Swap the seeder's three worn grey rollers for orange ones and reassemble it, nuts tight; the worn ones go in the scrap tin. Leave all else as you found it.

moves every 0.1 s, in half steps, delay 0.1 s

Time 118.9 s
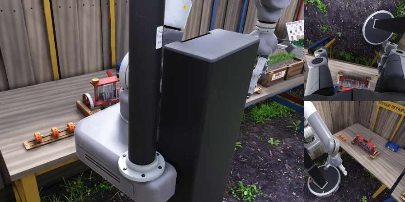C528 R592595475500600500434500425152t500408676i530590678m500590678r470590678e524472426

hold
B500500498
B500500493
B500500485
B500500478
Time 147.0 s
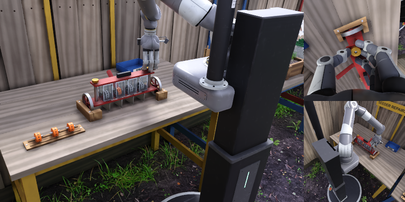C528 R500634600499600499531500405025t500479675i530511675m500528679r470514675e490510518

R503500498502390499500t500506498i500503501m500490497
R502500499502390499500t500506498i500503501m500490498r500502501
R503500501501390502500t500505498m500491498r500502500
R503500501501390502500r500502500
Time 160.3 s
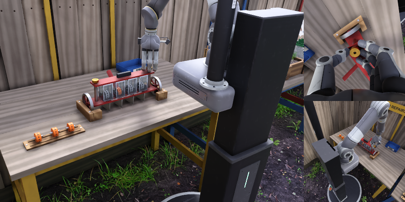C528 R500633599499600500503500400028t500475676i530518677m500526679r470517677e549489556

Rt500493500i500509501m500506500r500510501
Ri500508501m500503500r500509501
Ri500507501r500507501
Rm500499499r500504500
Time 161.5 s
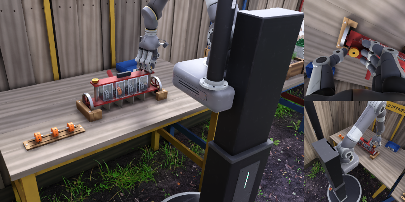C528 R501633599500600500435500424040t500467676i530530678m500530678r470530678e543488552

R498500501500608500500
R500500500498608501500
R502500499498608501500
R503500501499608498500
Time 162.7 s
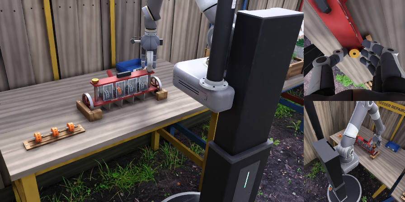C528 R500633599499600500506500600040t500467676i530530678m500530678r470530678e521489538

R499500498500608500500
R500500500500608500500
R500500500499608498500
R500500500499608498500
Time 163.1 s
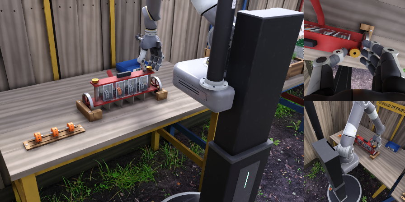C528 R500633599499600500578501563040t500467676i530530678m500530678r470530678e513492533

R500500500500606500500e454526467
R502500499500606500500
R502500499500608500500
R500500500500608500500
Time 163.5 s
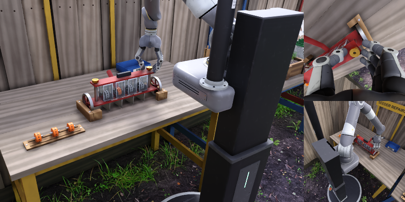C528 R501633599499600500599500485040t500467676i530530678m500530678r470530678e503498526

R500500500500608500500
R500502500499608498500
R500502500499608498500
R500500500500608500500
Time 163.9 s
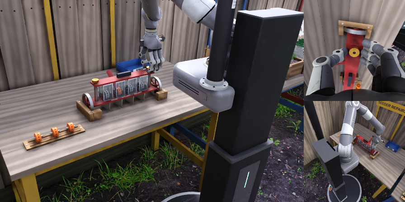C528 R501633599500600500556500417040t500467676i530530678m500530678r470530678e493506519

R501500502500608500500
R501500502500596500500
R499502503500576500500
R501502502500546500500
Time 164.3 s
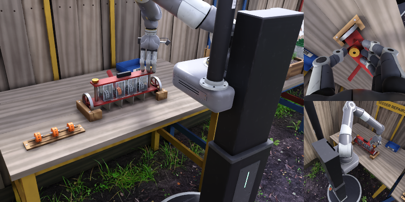C528 R500633599500600500480500402040t500467676i530530678m500530678r470530678e485517514

R502500499500518500500
hold
hold
Rt500502500i500498500m500499500r500499501
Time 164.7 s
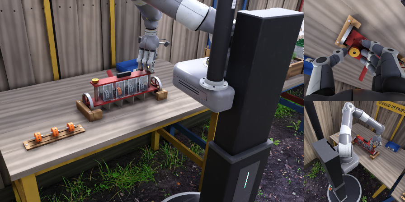C528 R501633599500600500460500408040t500467676i530530678m500530678r470530678e483520512

R501500502t500506500i500495500m500495500r500491501
Ri500495500
Rt500506500i500495500m500495500r500494500
Rt500506500i500495500m500495500r500497499
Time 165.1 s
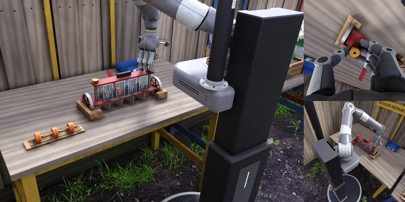C528 R501633599500600500460500408032t500472676i530526678m500527678r470523679e483520513

Rt500502499i500499500m500499500r500498499
R500500500t500512496i500495498m500494498r500493498
Rt500521491i500491496m500489496r500489496
Rt500522491i500491497m500487496r500489497
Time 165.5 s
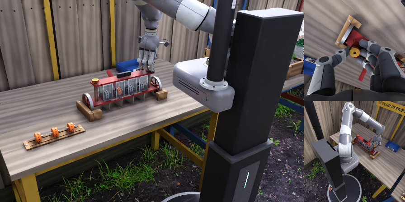C528 R501633599500600500460500408027t500475676i530521677m500526678r470518677e483520513

R499500498500480500500t500520492i500493498m500486496r500492498
R498498497500452500500t500517494i500497500m500485496
R497498495500426500500t500515494i500500501m500486496r500500501
R497498495500404500500t500512496i500502501m500488497r500502501
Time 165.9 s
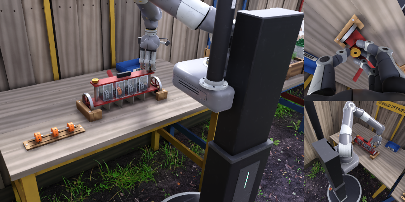C528 R501634600500600500483500401026t500478675i530513675m500527678r470508674e485517514

R500498496500392500500t500510496i500503501m500490497r500503501
R500500496500390500500t500508497i500503501m500491498r500504501
R500500496502390499500t500507498i500503501m500490498
R500498496502388499500
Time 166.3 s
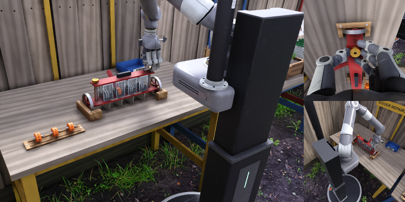C528 R500634599500600500558500419027t500477675i530516676m500527678r470512676e492507519

R501500497500388500500
R501500497500390500500
R500500500501392502500
R500500500501392502500t500507498
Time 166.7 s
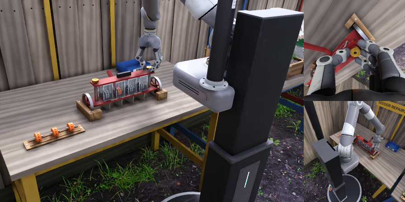C528 R500633599500600500599500490026t500477675i530517676m500527679r470513676e502498525

R502498499500392500500t500506498
R502498499500392500500t500505499r500501501
R502500499500392500500i500501501
R502500499500390500500t500504499m500493498
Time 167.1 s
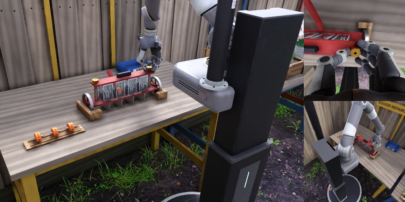C528 R500633598500600500575500566026t500477676i530517676m500526679r470514677e512492531

R500500500500390500500t500504499i500501500r500501500
R500500500500392500500t500503499i500501500m500494498
R500500500500392500500t500502499i500502500r500502500
R503500501500392500500
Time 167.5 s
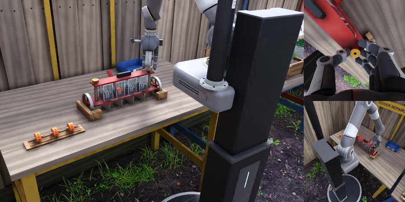C528 R500633598500600500501500600026t500477676i530519677m500526679r470515677e520489537

R503500501498392501500m500493498
R501500502498392501500t500506499i500499500m500492498r500499500
R501500502500392500500t500508498i500497500m500491498r500497500
R501500502500392500500t500509497i500497499
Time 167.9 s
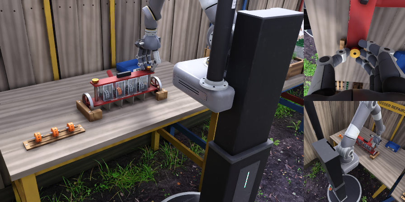C528 R501633598500600500427500569025t500476676i530520677m500525678r470515677e529487543

R499500503500392500500t500508498m500493498e527498519
R499500503500392500500t500505498i500501500r500501500
R498500501500392500500t500504499m500494498
R498500501500392500500t500503499i500503501m500495498r500502500
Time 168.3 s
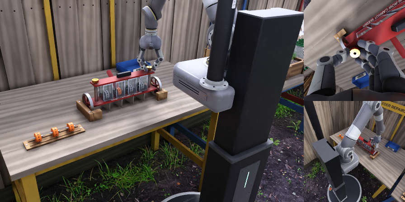C528 R501633599500600500400500493025t500476676i530518677m500525678r470514677e535487547

R498500501500390500500m500495499
R498500501500390500500
R497502502500392500500i500499500m500494498
R497502499498392501500t500505498i500499500
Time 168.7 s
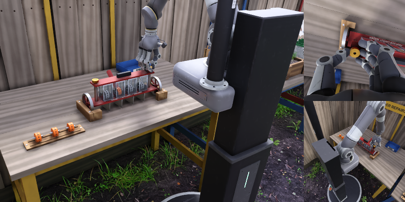C528 R501633599500600500438500421026t500476676i530520677m500525679r470515677e542488552

R497500499498404501500r500499500
R498500501500424500500t500506498m500494498
R499500498500454500500m500493498
R499500498500482500500i500499500
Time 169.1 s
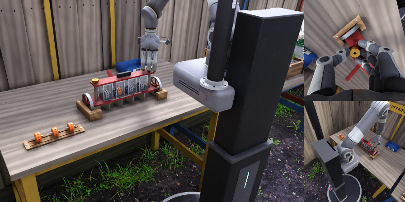C528 R501633599500600500499500400026t500476676i530519677m500525678r470515677e548489556

hold
hold
Rt500503499i500501500m500494498r500501500
R499494498
R499490498t500504499
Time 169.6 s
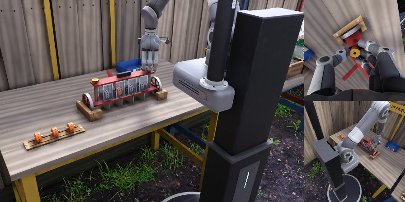C528 R501633599500600500503500400026t500476676i530518677m500525678r470515677e549489557

R500488500t500506499m500493498r500499500
R500488500t500508498i500499500
R500490500t500505498
Rt500502499i500501500m500495499r500501500
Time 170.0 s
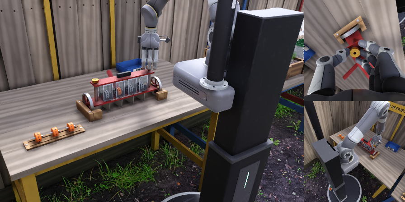C528 R500631599500600500503500400025t500476676i530519677m500525678r470515677e550488556

Rr500502501
hold
hold
R507486496500508500500
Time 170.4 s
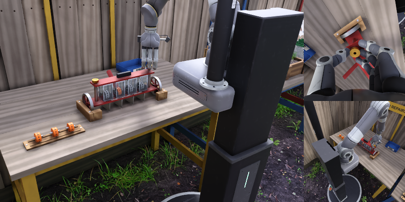C528 R500631599500600500503500400026t500476676i530520677m500525678r470516678e550488555

R513474490500520500500
R524478482500538500500
R535492473500556500500
R545500465500570500500t500504499m500494498r500499499e497476463
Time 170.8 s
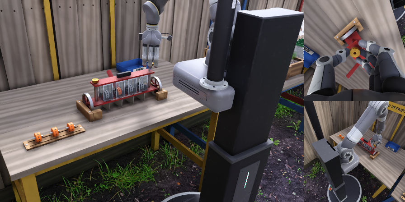C528 R503627597500600500487500401026t500476676i530520677m500525678r470516678e551484551

R552502462500582500500t500505499i500499500e497474458
R555502460500588500500m500493498e500476459
R554504461498588501500t500506498r500499500
R550510463497588499500i500499500
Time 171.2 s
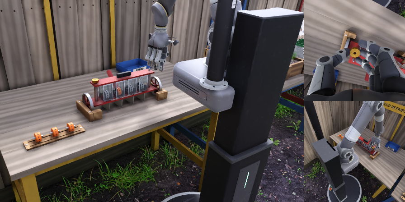C528 R514627589500600500433500426026t500476676i530520677m500525678r470515677e551479542

R548518464499588498500
R543528466499588498500t500505499m500494498
R539536471500588500500t500504499
R533548477500590500500i500501500r500501500
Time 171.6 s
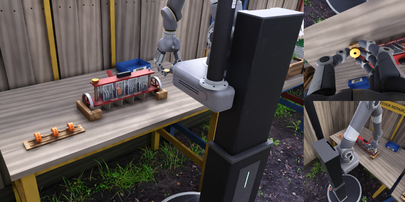C528 R525631581500600500401500484025t500477676i530519677m500525678r470514677e550477538

R529560482499590498500t500503499
R522572485499588498500
R516582488500588500500
R514586492500586500500m500493498
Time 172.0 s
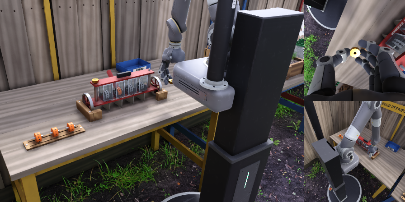C528 R531644576500600499413500550026t500476676i530519677m500525678r470515677e543482545

R513586495500582500500t500504499
R509574495502572499500i500499500
R507560496502556499500
R504544495501536502500
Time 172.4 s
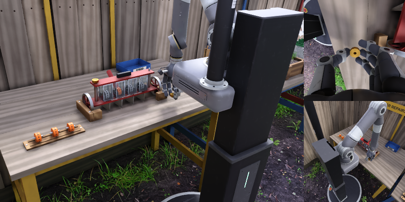C528 R534663575501600499459501591026t500476676i530520677m500525678r470515677e537496560

R503532498501518502500
R500528500501506502500
R498526501500502500500t500503499i500501500
R499514498t500502500m500494499r500501501
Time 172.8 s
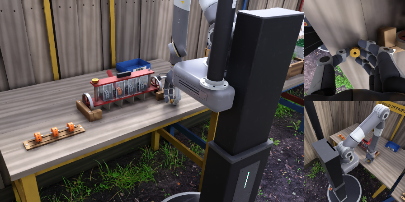C528 R534671575500600500476500597026t500476676i530519677m500525678r470515677e538504567

R500504500m500495499
Rt500504499i500501500m500496499r500501500
hold
R500500500
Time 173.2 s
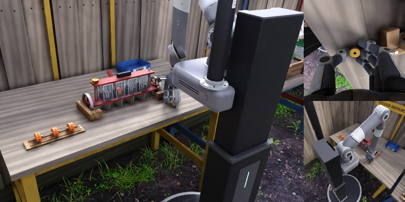C528 R534673575500600499477501597026t500476676i530520677m500525678r470516678e538505568

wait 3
Rt500503499m500496499
R500502500t500501500m500498500
R500502500501500502500t500499500m500501500
Rt500498500i500502500m500502500r500502500
Rt500496500i500504500m500503500r500504500
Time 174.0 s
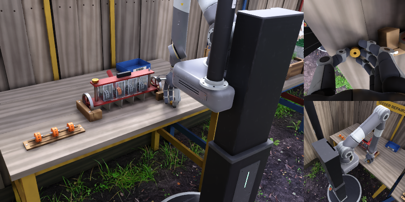C528 R534673575500600500476500597027t500476676i530520677m500526678r470516677e539505569

Rt500495500i500505500m500504500r500505500
R501502497t500489500i500509500m500510500r500513500
Rt500488500i500508501m500511500r500512501
Rt500489500m500510500
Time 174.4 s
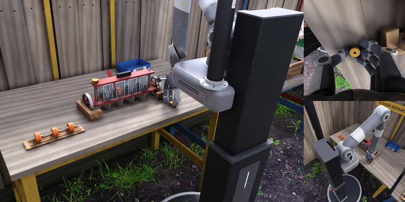C528 R534673575499600500476500597035t500472676i530526677m500530678r470523677e539505569

R500502500
Rt500496500m500504500r500503500
Rt500501500i500502500m500497500
Rt500504500m500496500
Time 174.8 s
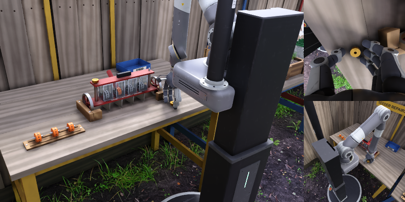C528 R534673574499600500476500597054t500462676i530530678m500539678r470530678e539505569

hold
R501500502m500495500
R501484502t500504500i500498500m500498500r500498500
R500462500t500509498i500495499m500496499r500495499
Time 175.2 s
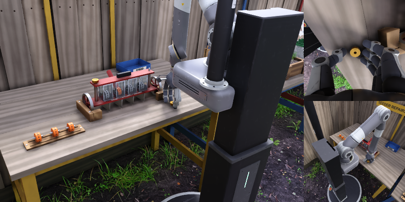C528 R534673575500600500476500597046t500465676i530532678m500534678r470532678e539505569

R499438498500502500500t500501500i500501500m500498500r500501500
R496420498500504500500t500498500i500502500
R486412496500516500500t500496501r500503501
R474410494499530498500
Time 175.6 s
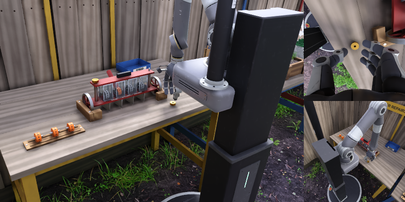C528 R534658574499600500479499598041t500467675i530531678m500532678r470532678e539494558

R463422491499544498500
R454438487499554498500
R452450488499558498500
R447454488500562500500
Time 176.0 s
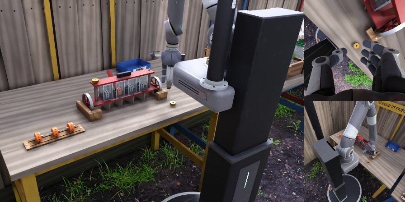C528 R525642572500600500514500599043t500466676i530532678m500532678r470532678e532482536

R445458488500566500500
R442460487500566500500
R438462484497570499500
R436464484497574499500
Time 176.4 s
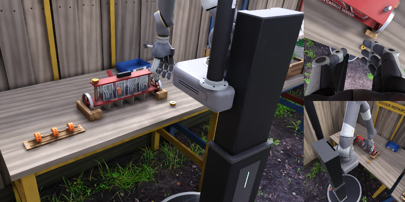C528 R513633569500600500560500580043t500466676i530532678m500532678r470532678e525479520

R428466483500578500500
R418466482500584500500
R410470479500588500500
R405480478500590500500
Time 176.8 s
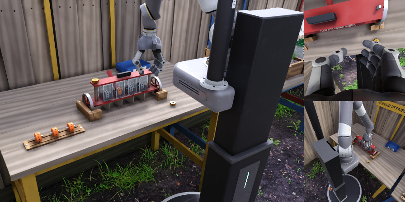C528 R496625566500600500595500530043t500466676i530532678m500532678r470532678e518480506

R400488478500590500500
R399494479500588500500
R399502479500584500500
R399508479500580500500
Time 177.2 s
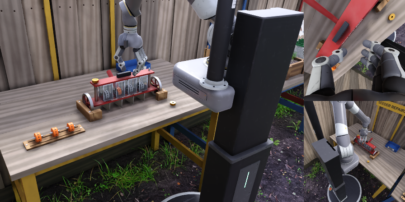C528 R474622561500600500593500464043t500466676i530532678m500532678r470532678e505489491

R397510480501580502500
R400510481499580503500
R404510481499576503500
R415510484501568502500
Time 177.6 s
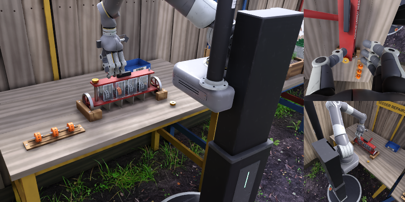C528 R452624556500600500556500417043t500466676i530532678m500532678r470532678e492506480

R428508486500556500500e461580464
R446504489498542501500e467580466
R464504493499528503500e480556477
R486502499e491526489
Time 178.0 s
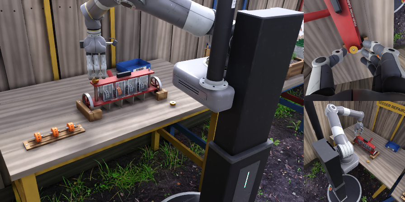C528 R437626553501600500520500402043t500466676i530532678m500532678r470532678e483523473

R499500503501504502500e498506497
Re502498499
hold
R500506500e497508499
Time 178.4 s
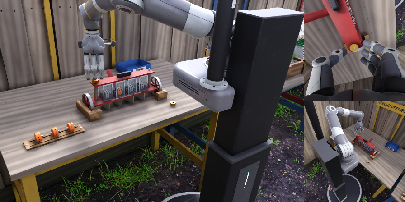C528 R436626553500600500516500401043t500466676i530532678m500532678r470532678e482526471

R501522502e488532495
R499534503e484546493
R499534503500498500500e489534497
R501524502e494518501
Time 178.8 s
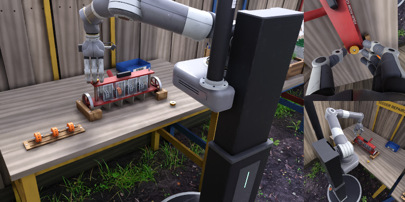C528 R436631554500600500517500401043t500466676i530532678m500532678r470532678e480532470

R503510501
hold
hold
R500500500
Rt500507500i500494500m500494500r500493500
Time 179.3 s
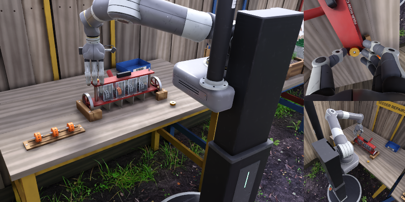C528 R436633554500600500517500401043t500466676i530532678m500532678r470532678e479534470

Rt500506500i500496500m500496500r500496500
Rt500511497i500495499m500495499r500494498
R500500500t500504500i500496500m500496500r500495500
Rt500504500i500496500
